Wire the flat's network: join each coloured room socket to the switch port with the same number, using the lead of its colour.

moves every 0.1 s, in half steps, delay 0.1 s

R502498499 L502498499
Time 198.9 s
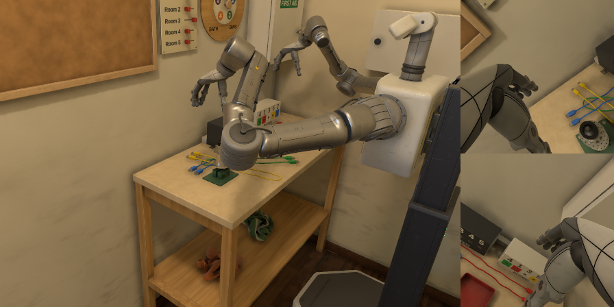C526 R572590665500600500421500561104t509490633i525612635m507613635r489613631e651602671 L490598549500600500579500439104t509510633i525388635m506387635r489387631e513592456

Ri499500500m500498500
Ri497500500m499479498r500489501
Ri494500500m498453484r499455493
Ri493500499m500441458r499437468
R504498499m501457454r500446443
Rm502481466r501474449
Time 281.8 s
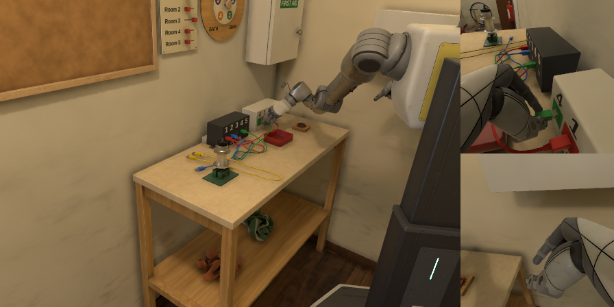C526 R671607632451576542566500576010t516532634i517569636m506547580r489543572e736625558 L554657676455584531556500583001t517461632i517437634m507451567r489453560e605601598

Lt503467484
L498498501t503467484
L494500505t503467483
L489498506t503467484
L489498506t503467484
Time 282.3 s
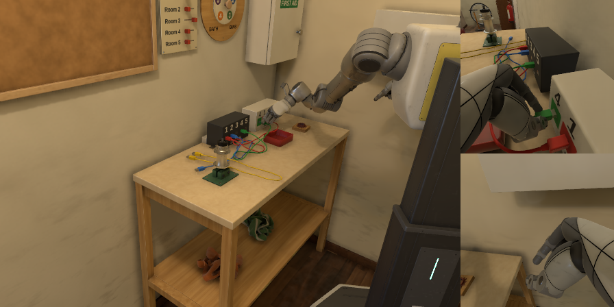C526 R671607632451576542566500576010t516532634i517569636m506547580r489543572e736625558 L553658677455584530556500583001t517461632i517437634m507451567r489453560e605599600

L488498507t503467484
L484498509t503467484
L483496511t503467484
L483498511t502467484
Lt504467483i507533482
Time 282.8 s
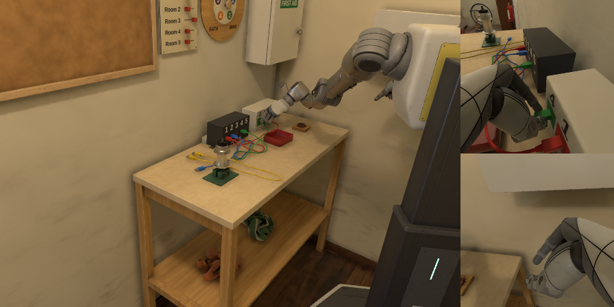C526 R671606632451576542566500575010t516532634i517569636m506547580r489543572e736625558 L552658678455584530556501583001t517460632i517436634m507451567r489453560e605595603

Lt504467483
Lt504467483
Lt504468483
Lt503470486i506531485
L494498502t502478491i505524490
L502498496500500500500t501484494i503518493
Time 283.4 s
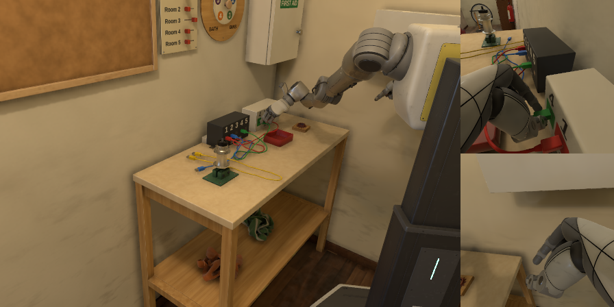C526 R671607632451576542566500576010t516532634i517569636m506547580r489543572e736625558 L552658678454584530556501583001t517460632i517435634m507451567r489453560e605595603

L504498495t501488496i503515495
L506498495t500491497i502512496
L505498494t500492498i501509497
L507498492t500495499i501507498
Lt500498499i500502499
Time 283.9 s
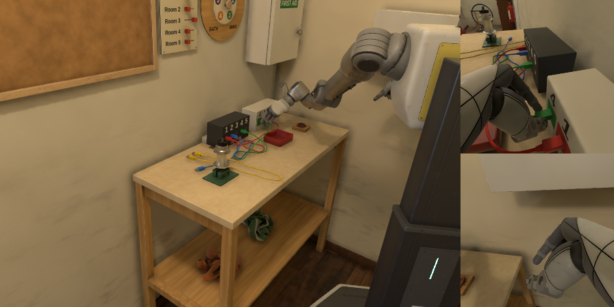C526 R670607633451577542566500576010t516532634i517569636m506547580r489543572e736625558 L552658677454584530556501583002t517462633i517435634m507451567r489453560e605597601

Lt500500499i501500500
Li500499500
Lt500501500
hold
hold
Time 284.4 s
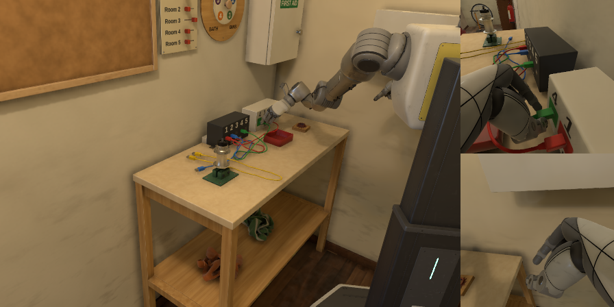C526 R671607633451577542566500575010t516532634i517569636m506547580r489543572e736625558 L553658677455584530556501583005t516463633i517433635m507451567r489453560e605598601

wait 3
L502494493
hold
Li500502499
Li500501500
hold
L505486486i500499500
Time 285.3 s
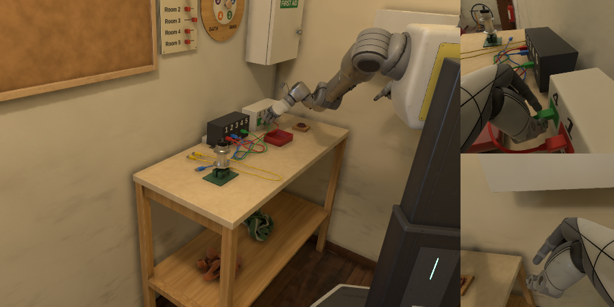C526 R671607633451576542566500576010t516532634i517569636m506547580r489543572e736625558 L553658677455584530556501583005t516463633i517433635m507451567r489453560e605599600

L510470470
L500462444501500502500
L479464420502500503500t500503500m500500502r500501502
L455472406502500503500t499504501i499499501m500502507r500503506
L441482404t499504501i499498501m500502508r500503507
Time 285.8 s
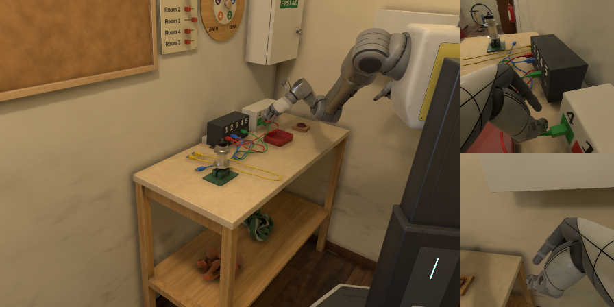C526 R671607633451576542566500576010t516532634i517569636m506547580r489543572e736625558 L551651665454583531556500583006t516464633i517432634m507451568r489454561e601616584

L433492410500500503500t499503501m500503506r500502507
L430496412501500504500i500499500m499502504r500501505e472540431
L429500414m499501503r500500504
L429502414
L426502416501500504500t500501500m500499502e481528442
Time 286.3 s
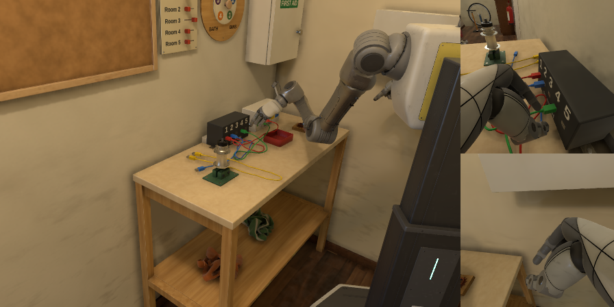C526 R671607633451576542566500576010t516532634i517569636m506547580r489543572e736625558 L533650643453582532557500582010t516468634i516430635m507455577r489456570e593627564

L425504419e485524444
L428506419m500499502
L425506419502498503500
L425508419
L424508420502500503500m500499501
